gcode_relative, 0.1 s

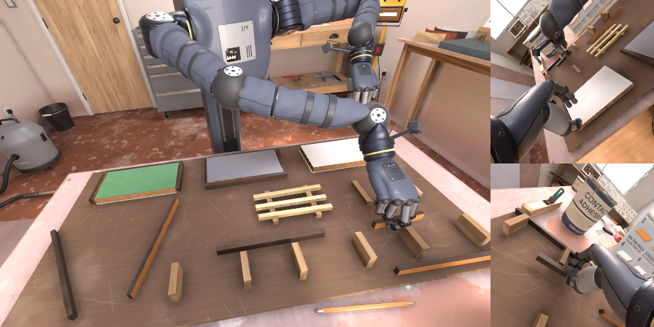R 721 45 58, 13 -4 -99, 95 -29 14, 5, tips 15 38 124, 24 58 125, 6 58 125, -10 40 61, -21 40 55. L 417 245 143, 0 -1 -100, -87 49 0, 31, tips 15 -24 124, 24 -70 125, 6 -70 125, -10 -40 66, -21 -39 60. Base. Camera 850 -361 482, -70 34 -63, 48 88 -6

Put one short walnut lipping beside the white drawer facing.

T1 G91 G1 X-9.9 Y-0.2 Z5.2 A0.1 B-0.1 C3.0 S0.0
T2 G91 G1 X0.0 Y0.0 Z0.0 A0.0 B0.0 C0.0 S31.7
